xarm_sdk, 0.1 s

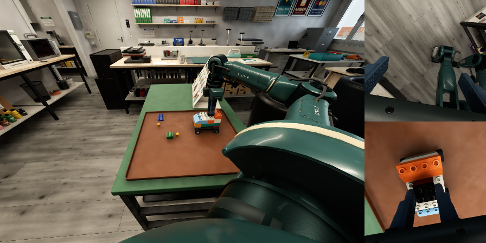R 364 -517 981, -1 -1 -100, -77 64 0, 30. L 272 331 1023, 1 0 -100, 1 -100 0, 110. Base. Head -44 37. Camera 92 -60 1299, 57 -55 -60, -69 -72 0
right.set_servo_cartesian([364.5, -517.1, 981.4, 179.8, -0.8, -129.4])
right.set_gripper_position(235)
left.set_servo_cartesian([271.5, 331.4, 1023.4, 179.8, -0.5, 0.5])
left.set_gripper_position(850)
base.move(0.0, 0.0, 0.0)
head.move(-43.9, 37.2)

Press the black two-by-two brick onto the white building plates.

right.set_servo_cartesian([363.8, -516.4, 977.4, 179.8, -0.8, -129.4])
right.set_gripper_position(0)
left.set_servo_cartesian([271.5, 331.4, 1023.2, 179.8, -0.5, 0.5])
